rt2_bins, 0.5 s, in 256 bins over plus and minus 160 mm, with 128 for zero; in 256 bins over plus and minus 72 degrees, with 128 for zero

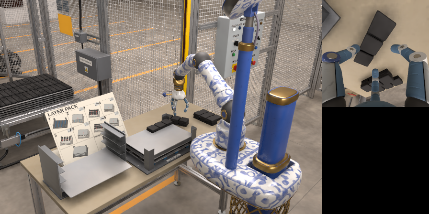R 602 -192 865, 0 0 -100, 39 -92 0, 78, tips 0 -47 147, 41 24 147, -41 23 146. Base. Camera -696 1166 1773, 66 -62 -43, -68 -74 1

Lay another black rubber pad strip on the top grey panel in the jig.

0 129 131 94 127 128 129 90 128 122 127 133 130 127 123 131 128 128 128 128
